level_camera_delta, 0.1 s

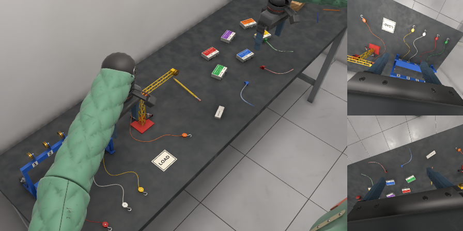R 360 802 1059, 0 100 0, -73 0 -69, 110. L -115 829 681, -1 100 0, -58 -1 -81, 84. Camera 1894, 2 76 65, 100 -3 0

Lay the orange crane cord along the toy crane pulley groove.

R501500500500500500500 L535535529501487499492
